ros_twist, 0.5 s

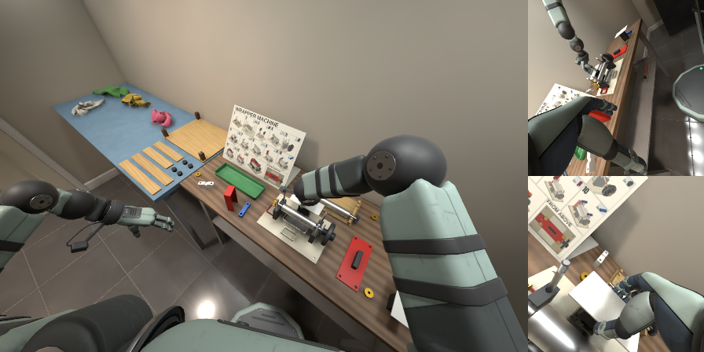R 548 -78 112, 3 8 -100, 90 -44 -1, 50, tips 11 6 105, 18 69 105, 4 70 105, -11 70 102. L 298 395 185, 0 0 -100, -42 91 0, 81, tips 13 9 104, 20 -88 105, 5 -89 105, -8 -34 55. Base. Camera 131 17 711, 65 12 -75, 18 -98 0

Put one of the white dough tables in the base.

right_twist: {linear: {x: -0.001, y: 0.002, z: -0.030}, angular: {x: 0.00, y: 0.00, z: -0.03}}
right_gripper: {position: 0.035}
right_thumb: {thumb_x: 0.003, thumb_y: 0.000, thumb_z: -0.001}
right_index: {index_x: 0.000, index_y: 0.000, index_z: 0.000}
right_middle: {middle_x: -0.001, middle_y: 0.002, middle_z: 0.000}
right_ring: {ring_x: 0.000, ring_y: 0.000, ring_z: 0.000}
left_twist: {linear: {x: 0.000, y: 0.000, z: 0.000}, angular: {x: 0.00, y: 0.00, z: 0.00}}
left_gripper: {position: 0.081}
left_thumb: {thumb_x: 0.000, thumb_y: 0.000, thumb_z: 0.000}
left_index: {index_x: 0.000, index_y: 0.000, index_z: 0.000}
left_middle: {middle_x: 0.000, middle_y: 0.000, middle_z: 0.000}
left_ring: {ring_x: 0.000, ring_y: 0.000, ring_z: 0.000}
cmd_vel: {linear: {x: 0.000, y: 0.000}, angular: {z: 0.000}}
